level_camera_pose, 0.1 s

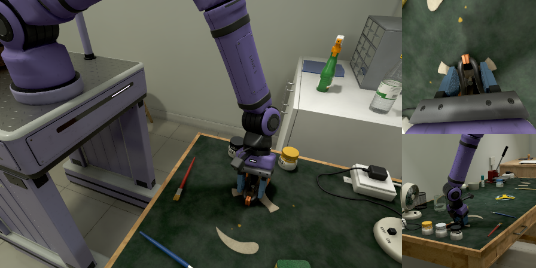R 141 478 414, -8 91 -40, -89 12 44, 45. Camera 505, 1 58 81, 100 -1 0
R535619353492591460411512544045

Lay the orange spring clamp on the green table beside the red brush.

R535619353492591460411512544035
